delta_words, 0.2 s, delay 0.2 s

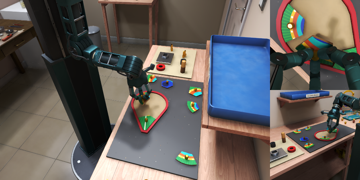R -6 635 684, 15 99 4, 11 3 -99, 9, tips 0 -12 152, 12 7 151, -10 6 152. Base. Camera 723, -4 66 75, 100 6 0

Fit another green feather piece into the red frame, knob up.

R left 16 down 20 away 14 tipaway 5 cw 13 tipleft 17 close 9t500511495i486492492m515492491 B500500500
